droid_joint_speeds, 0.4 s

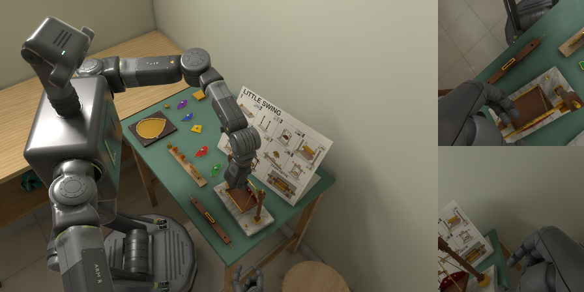R joints 76 77 -124 88 -141 -43 -71, 423 -341 148, 11 94 -31, 99 -11 2, 15, tips 15 26 124, 15 68 125, 7 44 74, -10 40 66, -22 39 60. L joints 96 -1 -103 73 -79 80 100, 463 -56 206, 51 27 -82, 73 37 57, 28, tips 15 -25 124, 24 -69 125, 6 -68 125, -10 -40 66, -21 -39 60. Torso joints 352. Base. Camera 297 -648 1110, 9 63 -77, 99 -13 0

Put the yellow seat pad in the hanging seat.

[0.00, 0.00, 0.00, 0.00, 0.00, 0.00, 0.00, 0.84, 0.000, 0.000, 0.000, 0.000, 0.000, 0.000, 0.000, 0.000, 0.000, 0.000, 0.000, 0.000, 0.000, 0.000, 0.000, 0.13, 0.03, 0.08, 0.18, 0.08, 0.09, 0.12, 0.46, 0.000, 0.036, 0.000, -0.001, -0.036, 0.000, 0.000, -0.037, 0.000, 0.000, 0.000, 0.000, 0.000, 0.000, 0.000, 0.000, 0.000, 0.000, 0.000]
